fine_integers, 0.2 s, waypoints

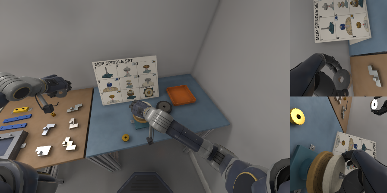R 459 11 122, 65 -21 -73, 29 96 -2, 96, tips 15 -9 123, 22 110 122, 4 109 124, -12 104 121, -28 101 104. L 494 437 232, 31 54 -78, -82 57 7, 48, tips 15 -16 125, 23 -79 126, 6 -78 125, -10 -43 56, -22 -42 51. Base. Head 0 49. Camera 111 2 636, 66 0 -75, 0 -100 0
45857,1099,12173,3388,23652,-1631,9600,1523,-899,12332,2150,11045,12178,405,10901,12366,-1247,10412,12142,-2759,10111,10404,49435,43712,23157,-11412,22693,4849,4798,1537,-1588,12467,2346,-7935,12559,599,-7837,12493,-1045,-4268,5611,-2181,-4205,5085,0,0,0,-10,8510

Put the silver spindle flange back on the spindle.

45830,1094,12224,3389,23672,-1636,8968,1529,-520,12428,2149,10743,12330,407,10697,12418,-1244,10420,12138,-2781,10245,10329,49421,43709,23201,-11412,22690,4848,3298,1556,-3782,12067,2239,-6938,12455,591,-6668,12202,-1068,-4300,5596,-2115,-4133,5101,3,0,-1,-22,8507
